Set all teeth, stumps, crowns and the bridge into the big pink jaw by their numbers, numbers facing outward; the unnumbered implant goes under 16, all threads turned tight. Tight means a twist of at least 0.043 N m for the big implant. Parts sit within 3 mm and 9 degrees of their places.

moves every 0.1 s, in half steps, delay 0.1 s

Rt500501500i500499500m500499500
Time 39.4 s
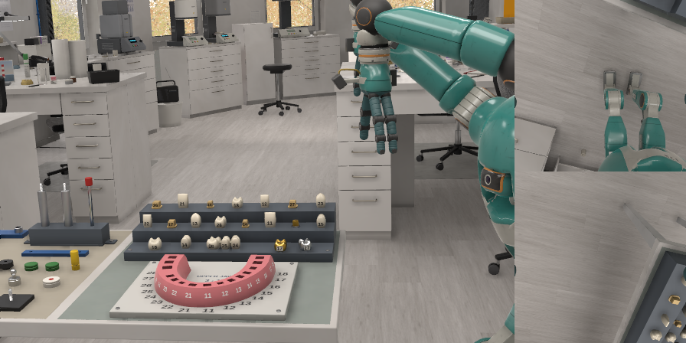C513 R562558693500600499515499401126t500425646i512574647m488574647e584526759 L553570604500600500484500599126t500575645i512426647m488426647e610532562

R504508502t500509500i500491500m500491500
R507522504500502500500t500512500i500488500m500488500
R513544506500506500500t500511499i500489499m500489499
R521568508500510500500t500508499i500490499m500490499e490532529
R526582511500512500500t500506500i500489500m500489500
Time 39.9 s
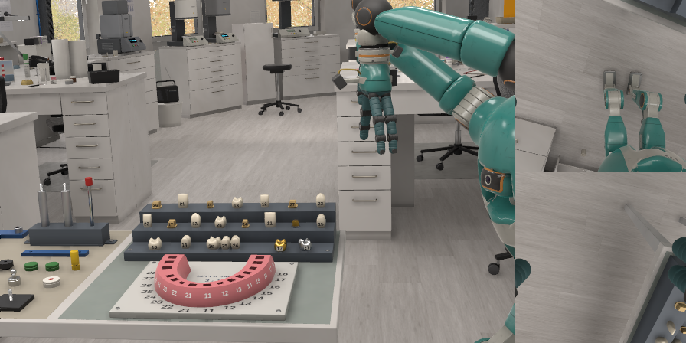C513 R565567694500600500511500401102t500439645i512559647m488559647e583530763 L553569604500600500484500599126t500575645i512426647m488426647e610532562

R525584513500514500500t500506500i500488500m500488500
R525582513500514500500t500506500i500488500m500488500
R526582511500514500500t500507500i500488500m500488500
R522568509501510498500t500508500i500488500m500488500
R517548506501506498500t500509500i500488500m500488500
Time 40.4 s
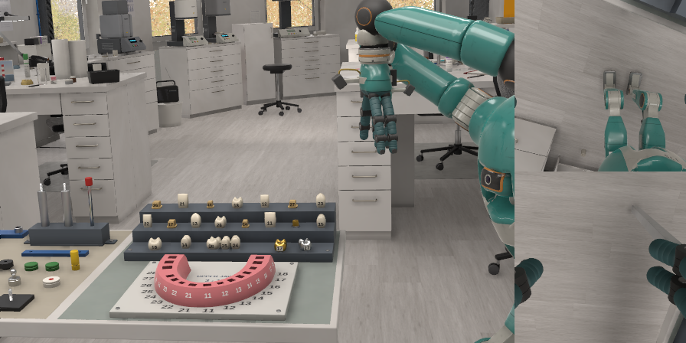C513 R571589697500600500499500400074t500449646i512541647m488541647e582538770 L553570604500600500484500599126t500575645i512426647m488426647e610532562

R509526504t500509500i500488500m500488500e504502506
Rt500509500i500488500m500488500
R500500500t500509500i500488500m500488500
Rt500512500i500489500m500489500
Rt500512500i500495500m500495500
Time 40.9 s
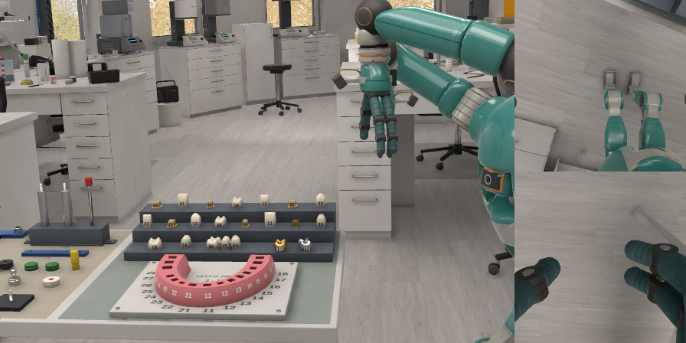C513 R573592698500600500498500400042t500464646i512523647m488523647e583538771 L553569604500600500484500599126t500575645i512426647m488426647e611532562

Rt500512500i500496500m500496500
Rt500512500
Rt500505499i500494499m500494499 B500499502
Rt500502500i500499500m500499500 B501497505
Rt500506498i500497499m500497499 B502494509
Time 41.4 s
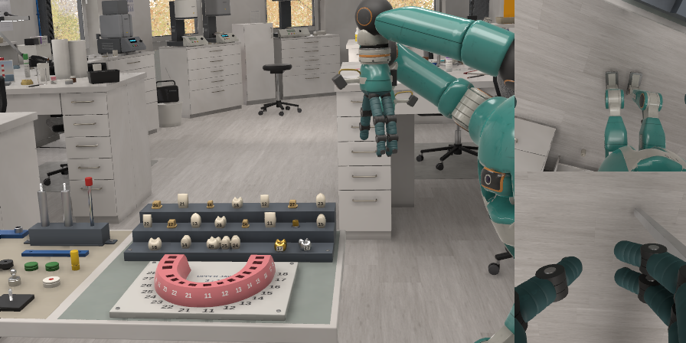C513 R572592697500600500498500400023t500477645i512517646m488517646e582538771 L554569604500600500484500599126t500575645i512426647m488426647e611532562

Rt500515495i500491497m500491497 B503491513
Rt500501500i500500501m500500501 B504489517
Rt500497502i500504501m500504501 B505487521
B506484525
B506482529
